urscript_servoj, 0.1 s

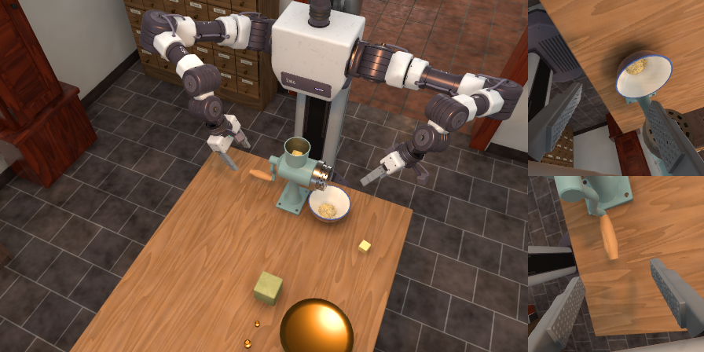R joints 115 34 -109 110 -59 31 84, 450 -90 158, -16 34 -93, 98 0 -17, 80. L joints 129 85 -112 128 -76 29 -162, 362 317 161, 10 -48 -87, 83 -44 33, 80. Torso joints 647. Camera 1194 344 1149, -56 -26 -79, -42 91 -1
servoj([2.0105, 0.5969, -1.9073, 1.9201, -1.0323, 0.5461, 1.4662]) # right
rq_move(59) # right
servoj([2.2472, 1.4850, -1.9482, 2.2263, -1.3219, 0.5036, -2.8223]) # left
rq_move(58) # left
set_torso([0.647])

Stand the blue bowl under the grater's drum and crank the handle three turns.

servoj([2.0099, 0.5995, -1.9081, 1.9215, -1.0326, 0.5452, 1.4645]) # right
servoj([2.2439, 1.4832, -1.9499, 2.2256, -1.3178, 0.5008, -2.8222]) # left
